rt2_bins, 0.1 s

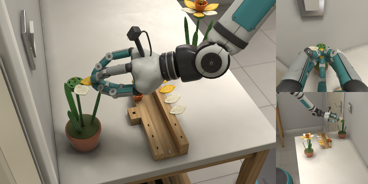R 877 -24 221, 88 -35 -31, -45 -48 -75, 3, tips 0 -12 145, 11 -4 145, 7 10 146, -2 4 145, -10 -3 147. Base. Camera 945 543 704, -20 -71 -68, -96 27 0

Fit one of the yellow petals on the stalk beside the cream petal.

0 129 130 129 128 128 114 255 128 128 128 128 128 128 128 128 128 128 128 128 128 128 128 128 128 128
